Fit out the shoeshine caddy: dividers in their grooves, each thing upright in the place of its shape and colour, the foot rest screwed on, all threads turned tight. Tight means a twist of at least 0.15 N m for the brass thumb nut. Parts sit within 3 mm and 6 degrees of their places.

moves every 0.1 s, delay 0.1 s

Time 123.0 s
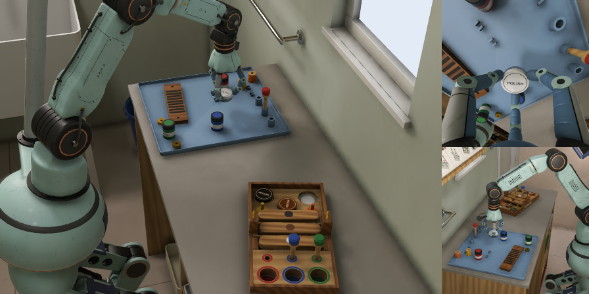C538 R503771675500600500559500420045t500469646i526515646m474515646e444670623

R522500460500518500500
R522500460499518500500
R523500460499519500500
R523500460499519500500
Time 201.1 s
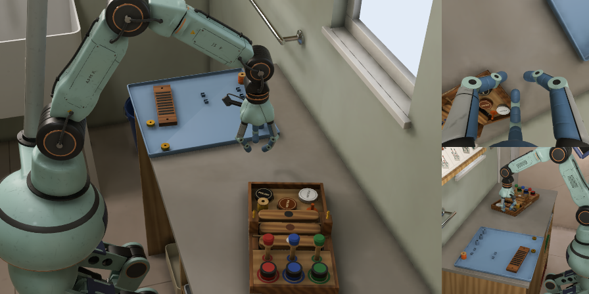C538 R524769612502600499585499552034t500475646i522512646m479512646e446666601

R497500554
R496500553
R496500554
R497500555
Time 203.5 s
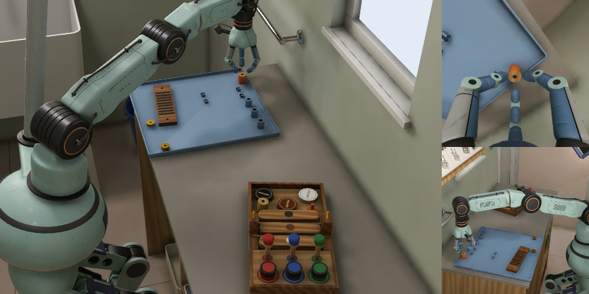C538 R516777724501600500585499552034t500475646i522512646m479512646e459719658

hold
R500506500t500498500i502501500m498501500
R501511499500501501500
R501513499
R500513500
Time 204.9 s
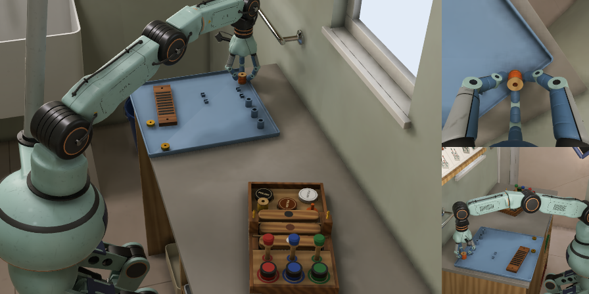C538 R516784724500600500586500551032t500477647i521512646m479512646e459719658

Rt500504501i497498501m503499501
Ri498499501m502499501
Rt500504500i497498500m503498500
Rt500501500i499499500m501499500
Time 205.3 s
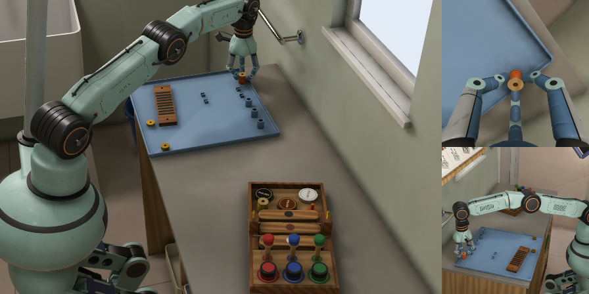C538 R516784724500600500586500551024t500481647i518510647m482510647e459719658

Rt500504498i495497498m505497498
Rt500507496i491495495m509495495
R500499500t500509495i489494494m511494494
R500493500t500508496i490494495
R500484498t500508497
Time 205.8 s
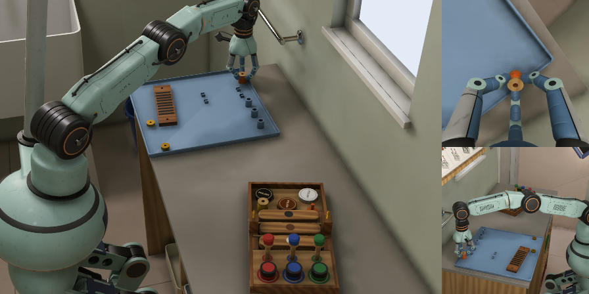C538 R516784724500600500586500551021t500482646i516510646m484510646e459719658

R503474489
R506469478
R509474464
R511482455
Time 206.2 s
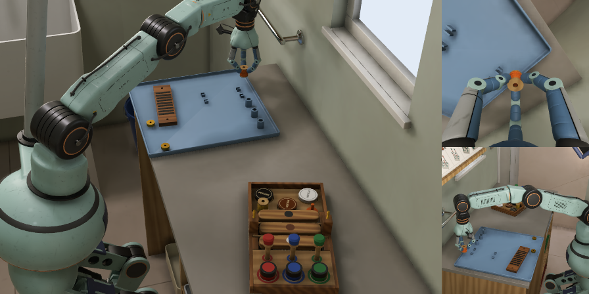C538 R518774719500600500586500551020t500483646i516509646m484510646e459711654

R512489449
R513494448499500500500
R513496448
R513498448499501500500
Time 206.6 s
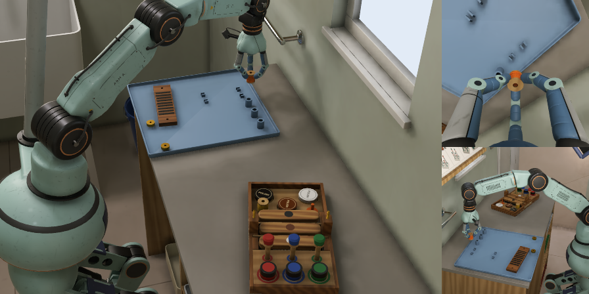C538 R523769698500600500586499551020t500483646i516509646m484510646e459693640

R513498448
R513498448
R513498449
R513499449m509494496
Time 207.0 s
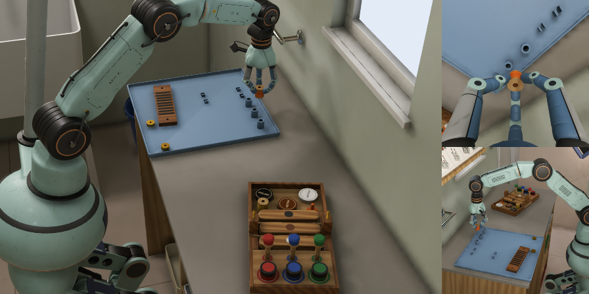C538 R529768675500600500586500551020t500483646i516509646m484510646e458684628

R513499449
R513498449500501500500
R513498449
R513499449
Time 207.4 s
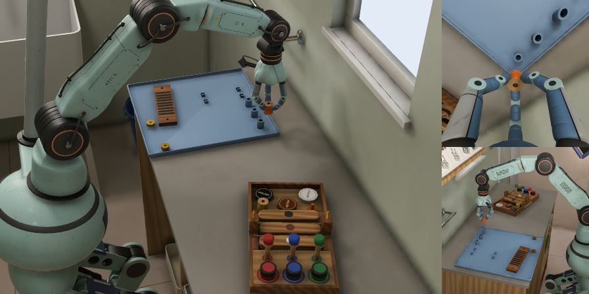C538 R535767653500600500586500550021t500483646i516509646m484509646e459680618

R514498449
R514498449
R513499448499501500500
R513499449
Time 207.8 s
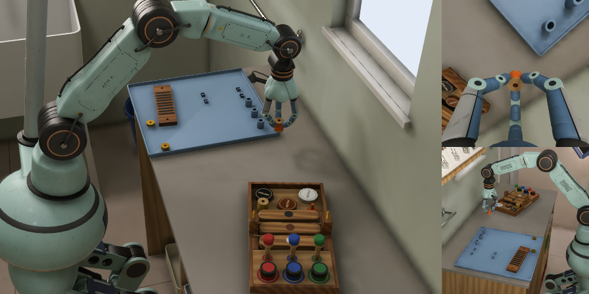C538 R541767630500600500586500550021t500483646i516509646m484509646e460678609

R513498449
R513498449
R514499448
R514499448
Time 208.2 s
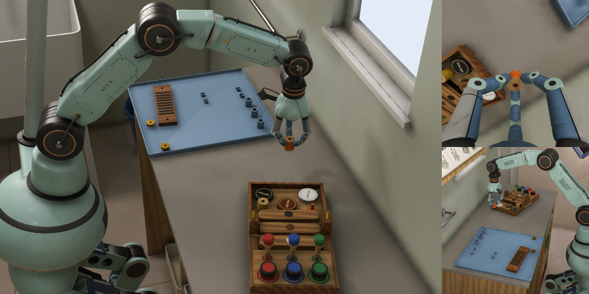C538 R547766607500600500587500550021t500483646i516509646m484509646e463680601

R514499450
R513499450
R513501449
R513504450
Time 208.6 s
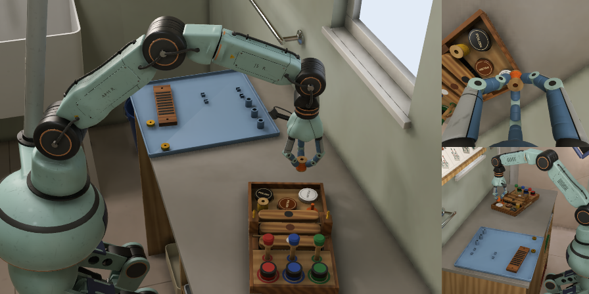C538 R553765585500600500587500550021t500483646i516509646m484509646e468684591

R512511457499501499500
R509517468
R505518482
R501514494
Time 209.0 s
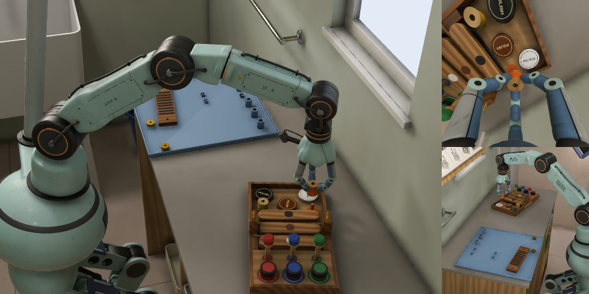C538 R558770566500600500587500549021t500483646i516509646m484509646e473692583

R500508499
hold
hold
hold
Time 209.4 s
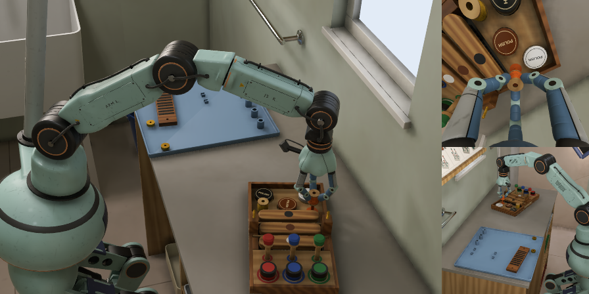C538 R558774564500600499587500549021t500483646i516509646m484509646e474694582

Ri491495496m509493495
hold
hold
R500501501
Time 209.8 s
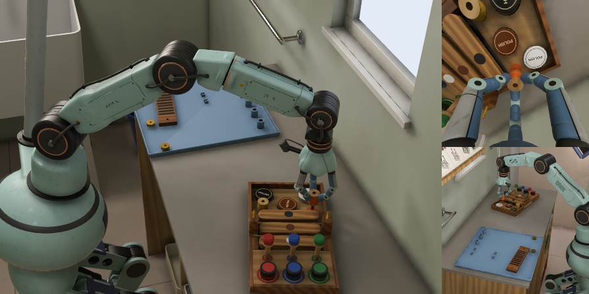C538 R558774564500600499587500549021t500482646i516510646m484509646e474693582

R501502501500500501500
R501502500
R500503500501500501500
R500503500
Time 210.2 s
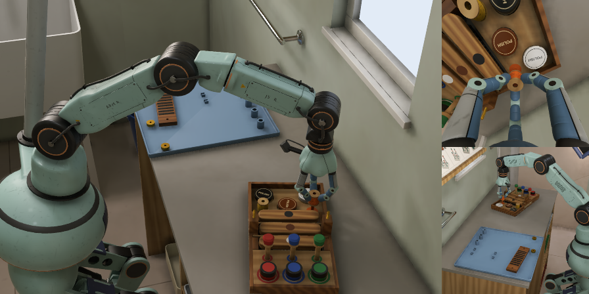C538 R558775564499600499587501549021t500482646i516510646m484509646e475694582

R500503500
R500503500
R500504500
R500505500
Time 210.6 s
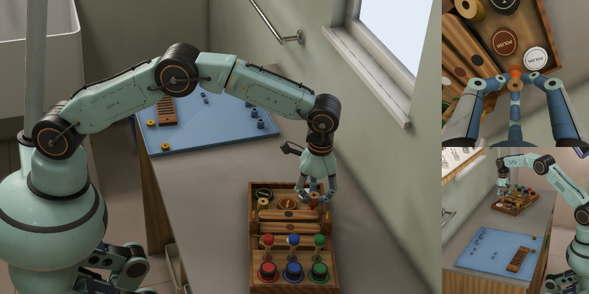C538 R558776564499600500587501549021t500482646i516510646m484509646e475695582

R500505500i492494496m510494495
R500505500
R500505500
R500505500
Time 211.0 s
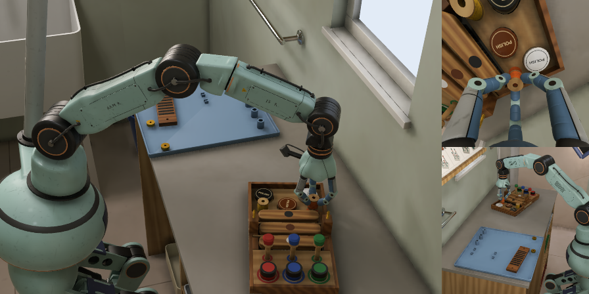C538 R558778564499600500587501549021t500482646i516509646m484509646e476696582

R500505500
R500504500
R500504500
R500505500
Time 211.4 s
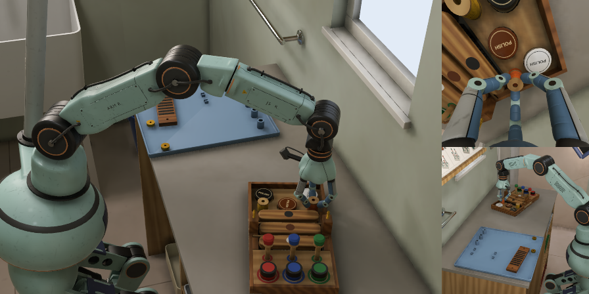C538 R558780564499600500587501549021t500482646i516509646m484509646e476696581

R500505500
R500504500
hold
hold
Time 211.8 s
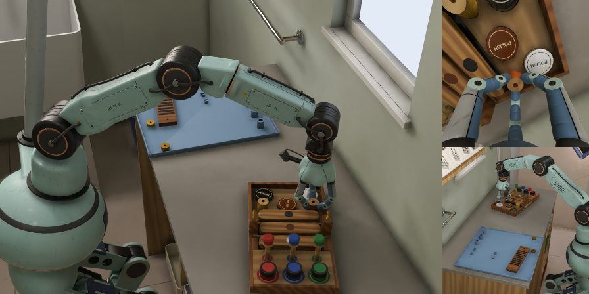C538 R558782564499600500587501549020t500482646i516509646m484509646e476697581

Rt500504498i496497498m505497498
Rt500499500i499500500m500499500
Rt500498500i502501500m498501500
Rt500496500i503502500m496502500
Rt500496500i504502500
Rt500496500
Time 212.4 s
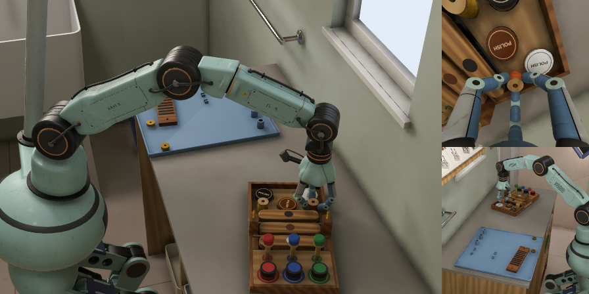C538 R558782564499600500587501549027t500479646i519511646m481511646e476697581

Rt500497500
Rm499501500
R500495500
R500485500
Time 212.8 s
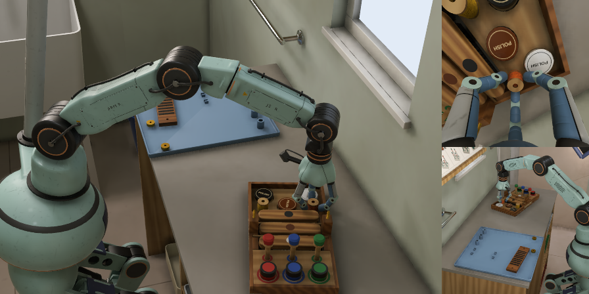C538 R558782564499600500587501549032t500476646i521512646m480512646e476697581

R495477507
R485473518500501500500
R476476530500502500500
R469486538500502500500m499500500
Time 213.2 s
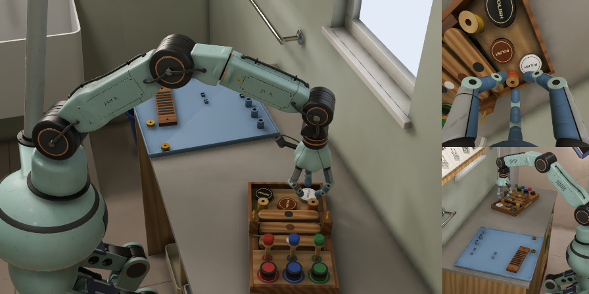C538 R554772570500600500588500548033t500475646i521512646m479512646e472690584

R466495542500502500500
R466499542500503501500
R465500542500503501500
R465501542500503501500
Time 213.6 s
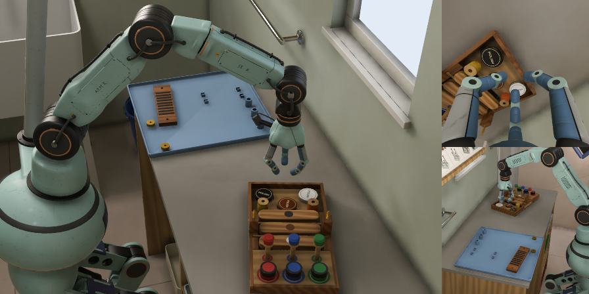C538 R540770588500600499590500544033t500475646i521512646m478512646e460676593

R465500543500504500500
R465500543501504500500
R466501542501503501500
R466501542501503501500
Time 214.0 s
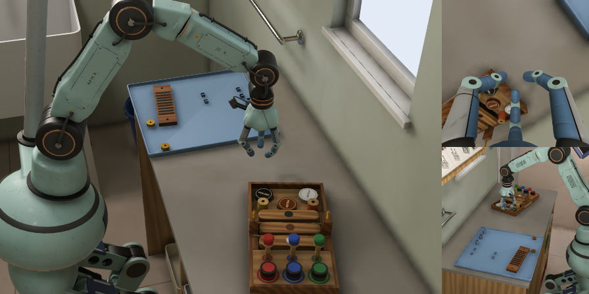C538 R524770606501600499592500540033t500475646i521512646m478512646e448668600

R466500543501504501500
R465500543500504501500
R466501542500504501500
R466501542501504500500
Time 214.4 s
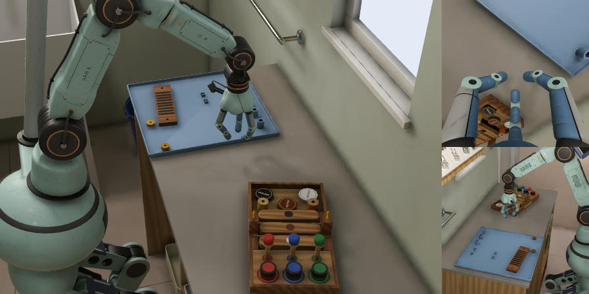C538 R509770625500600499594500534033t500475646i521512646m478512646e438663604

R466501542501504500500
R466500542501504501500
R466500542501503501500
R466501543501503501500
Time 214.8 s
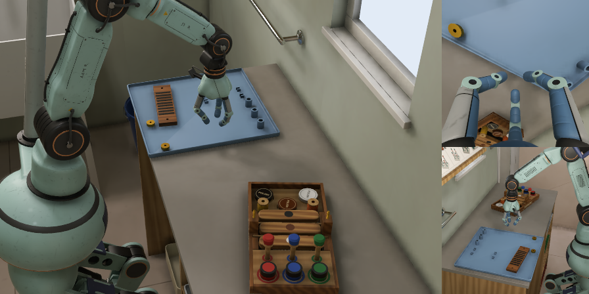C538 R494771644501600499596500528033t500475646i521512646m478512646e431660607

R466501543501504501500
R467501542501504500500
R467501542501503500500
R466501543500503501500
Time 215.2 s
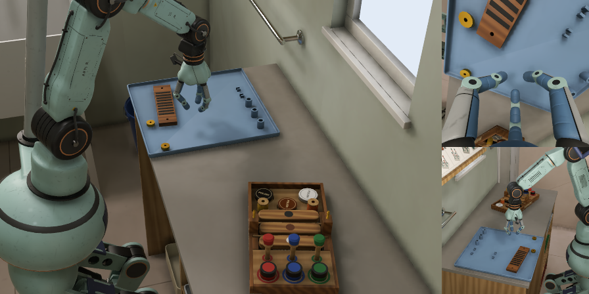C538 R478771663501600500597499523033t500475646i521512646m478512646e428659610

R467502543500503501500
R467506543501502501500
R470512538501502501500
R475519532501502500500
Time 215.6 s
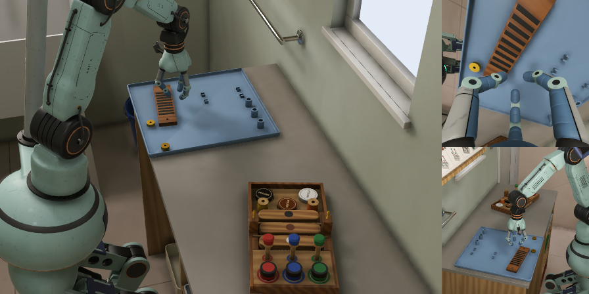C538 R464773681501600499598499519033t500475646i521512646m478512646e427661617

R484522522501502500500
R493519510
R499512502
R500505500
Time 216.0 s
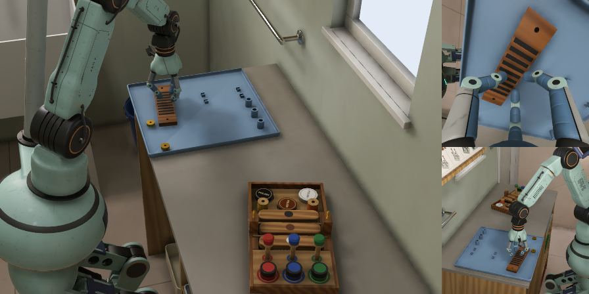C538 R458781689501600500599499517033t500475646i521512646m478512646e429664626

hold
hold
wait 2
R500501500t500487500i511507500m489507500
Rt500475500i522513500m479512500
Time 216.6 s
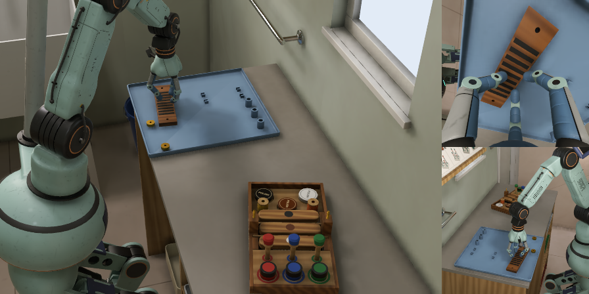C538 R458782689501600500598499517034t500475646i521512646m478512646e430665626

R500501500t500472500i525515500m476514500
R500501500
R500501500
R500501500
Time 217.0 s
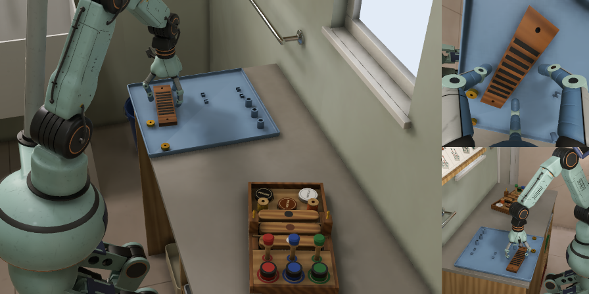C538 R457782689501600500598499517090t500446647i546527646m455526646e430665626

R500502500
R500502500
R500505500
R500508500
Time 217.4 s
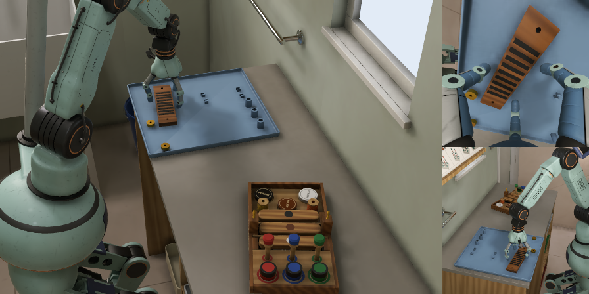C538 R457783689501600500598499517094t500445647i548528646m453527646e430665627

R500510500
R500510500
R500508500
R500505500
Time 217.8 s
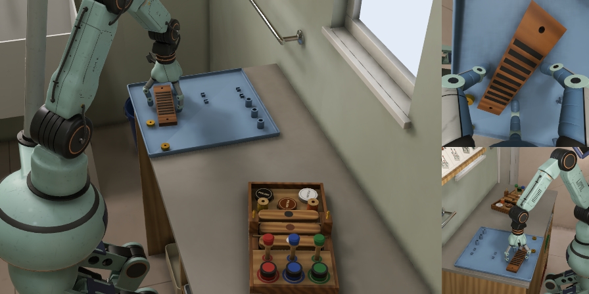C538 R457787689501600500598499517094t500445647i548528646m453527646e431666629

R500503499
hold
hold
hold
Rt500513500i489493500m511494500
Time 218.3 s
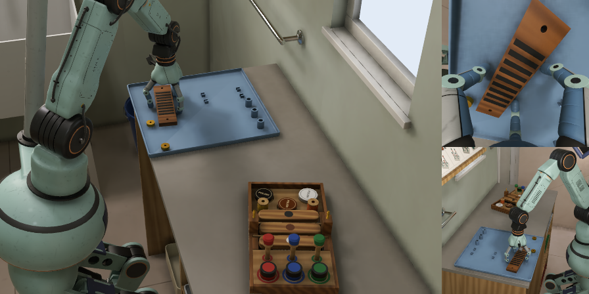C538 R457789689501600500598499517094t500445646i548528646m453527646e431667629

hold
Rt500512500i489494500m511494500
Rt500501500i494496501m502499501
Rt500504499i497497500m503497500
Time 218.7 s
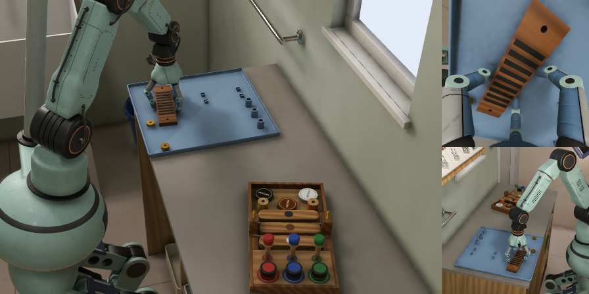C538 R457788689501600500598499517074t500454647i538523646m462523646e431667629

Rt500509498i493494498m507494498
R500500500t500512497i490492497m511492497
Rt500511498i491492498m509492498
R500495500t500514498i492491498m508491498
R500487500500499500500t500513498i495491499m505490499
